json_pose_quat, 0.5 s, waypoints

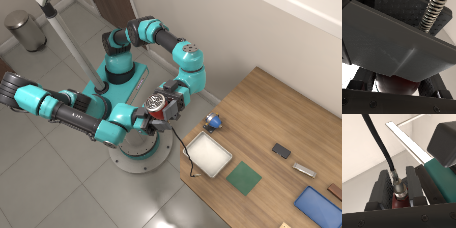R 648 -272 598, 93 10 35, -10 99 -3, 24. L 630 -277 661, -15 -93 33, 97 -8 22, 60. Camera 952 -580 1396, -33 36 -87, 89 42 -16
{"right": {"position": [0.648, -0.272, 0.598], "rotation": [0.820, -0.039, 0.570, 0.034], "gripper": 0.024}, "left": {"position": [0.630, -0.277, 0.661], "rotation": [0.597, 0.480, 0.321, -0.557], "gripper": 0.060}}

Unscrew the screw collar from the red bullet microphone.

{"right": {"position": [0.649, -0.270, 0.597], "rotation": [0.776, -0.235, 0.542, 0.219]}, "left": {"position": [0.629, -0.277, 0.662], "rotation": [0.597, 0.480, 0.320, -0.557], "gripper": 0.050}}
